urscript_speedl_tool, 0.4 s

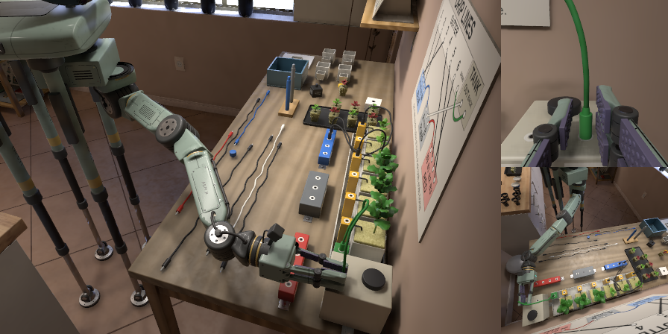R 161 588 395, 93 -4 -36, -36 -2 -93, 21. Base. Camera 724, -1 63 78, 100 1 0

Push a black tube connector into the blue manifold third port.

speedl(in_tool([0.012, -0.005, -0.060, 0.00, -0.11, -0.01]), a=5)
rq_move(209)
set_base([0.000, 0.000, 0.000])
